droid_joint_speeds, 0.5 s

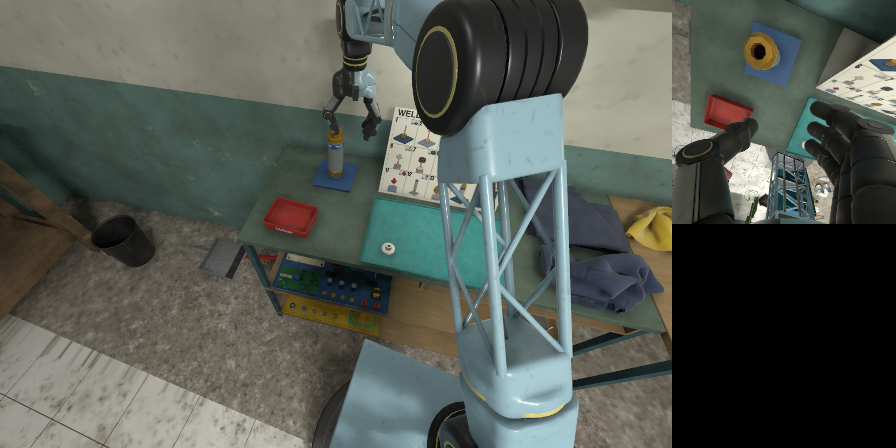R joints -37 37 -3 70 2 74 101, 697 459 289, -1 -1 -100, 41 -91 0, 66, tips 0 -47 176, 30 43 178, 0 43 178, -30 43 178. Torso joints 470. Camera 9 231 792, 55 22 -81, 37 -93 0

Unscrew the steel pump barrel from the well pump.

[-0.07, 0.48, -0.09, -0.78, 0.09, 0.31, 0.92, 0.57, 0.000, -0.009, 0.002, 0.000, 0.008, 0.000, 0.000, 0.008, 0.000, 0.000, 0.008, 0.000, -0.001]
